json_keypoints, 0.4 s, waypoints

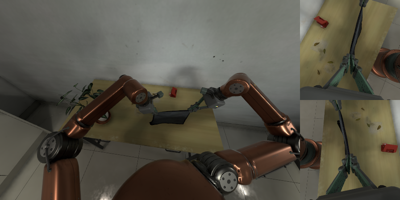R 333 -455 201, 33 27 -90, 84 -53 15, 2. L 457 -261 201, -5 -38 -92, -82 54 -18, 4. Camera 225 -46 743, 48 -36 -80, -60 -80 0
{"right": {"points": [293.1, -487.6, 309.3, 323.7, -449.7, 199.1, 342.0, -461.2, 202.3]}, "left": {"points": [462.7, -215.4, 311.4, 447.6, -254.8, 198.5, 466.9, -267.6, 202.8]}}

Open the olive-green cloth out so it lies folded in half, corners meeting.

{"right": {"points": [270.7, -467.9, 368.4, 300.9, -429.1, 258.4, 317.7, -439.6, 261.1]}, "left": {"points": [439.0, -193.9, 370.2, 422.5, -232.1, 257.0, 443.3, -245.8, 261.4]}}
